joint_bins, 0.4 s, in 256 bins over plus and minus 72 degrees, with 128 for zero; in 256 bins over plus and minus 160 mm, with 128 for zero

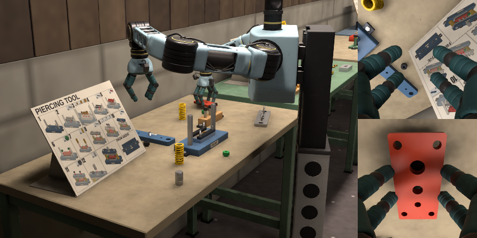R joints 70 88 -94 81 -87 66 -60, 378 -581 31, 0 0 -100, -62 -78 0, 50, tips 19 -33 131, 19 33 131, -19 33 131, -19 -33 131. L joints 102 41 -91 97 -80 96 87, 484 155 245, -1 0 -100, 86 51 0, 34, tips 19 25 131, 19 -25 131, -19 -25 131, -19 25 131. Torso joints 740. Base. Camera 11 1694 665, 21 -93 -30, -98 -21 -1

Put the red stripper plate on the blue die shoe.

135 140 140 160 123 147 162 80 128 130 127 128 126 126 128 125 126 128 131 126 128 128 128 128 128 128 128 79 128 128 128 128 128 128 128 128 128 128 128 128 128 128 128 128
